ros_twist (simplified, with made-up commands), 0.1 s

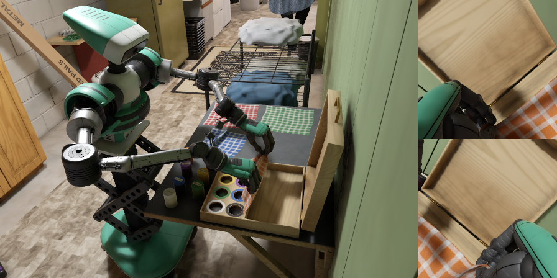R 636 -260 136, 30 9 -95, 94 15 31, 0, tips 15 37 126, 21 50 126, 4 50 127, -13 47 122, -27 49 109. L 645 -71 133, 30 -8 -95, -93 18 -31, 1, tips 14 -41 122, 21 -57 125, 5 -58 125, -12 -53 122, -27 -55 109. Base. Camera 777 -1036 837, -28 79 -55, 96 28 -8

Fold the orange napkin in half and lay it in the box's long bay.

right_twist: {linear: {x: 0.073, y: 0.007, z: -0.024}, angular: {x: 0.00, y: 0.00, z: 0.00}}
right_gripper: {position: 0.000}
right_thumb: {thumb_x: 0.000, thumb_y: 0.000, thumb_z: 0.000}
right_index: {index_x: 0.000, index_y: 0.000, index_z: 0.000}
right_middle: {middle_x: 0.000, middle_y: 0.000, middle_z: 0.000}
right_ring: {ring_x: 0.000, ring_y: 0.000, ring_z: 0.000}
right_little: {little_x: 0.000, little_y: 0.000, little_z: 0.000}
left_twist: {linear: {x: 0.073, y: 0.010, z: -0.030}, angular: {x: 0.00, y: 0.00, z: 0.00}}
left_gripper: {position: 0.000}
left_thumb: {thumb_x: 0.000, thumb_y: 0.000, thumb_z: 0.000}
left_index: {index_x: 0.000, index_y: 0.000, index_z: 0.000}
left_middle: {middle_x: 0.000, middle_y: 0.000, middle_z: 0.000}
left_ring: {ring_x: 0.000, ring_y: 0.000, ring_z: 0.000}
left_little: {little_x: 0.000, little_y: 0.000, little_z: 0.000}
cmd_vel: {linear: {x: 0.000, y: 0.000}, angular: {z: 0.00}}
